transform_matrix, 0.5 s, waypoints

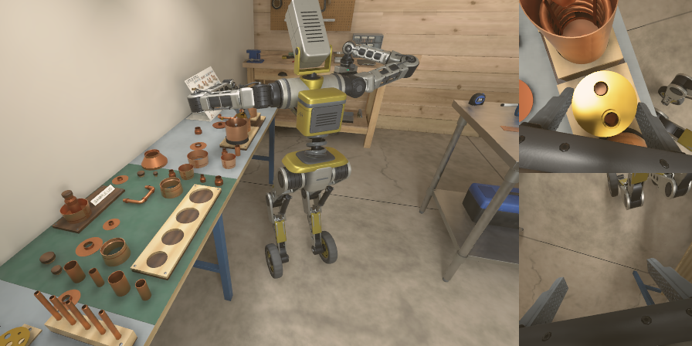R 262 -308 278, 0 0 -100, 0 100 0, 110. L 459 219 125, 20 -37 -91, -88 -47 0, 85. Base. Camera -1003 526 720, 79 -22 -57, -28 -96 -2
right matrix: -1.000 0.001 0.000 0.262 0.001 1.000 0.000 -0.308 0.000 0.000 -1.000 0.278; gripper: 0.110
left matrix: 0.424 -0.883 0.202 0.459 -0.801 -0.469 -0.372 0.219 0.424 -0.004 -0.906 0.125; gripper: 0.085
base: 0.000 0.000 0.000

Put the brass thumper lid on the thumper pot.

left matrix: 0.425 -0.883 0.200 0.459 -0.800 -0.470 -0.373 0.219 0.423 -0.001 -0.906 0.121; gripper: 0.096
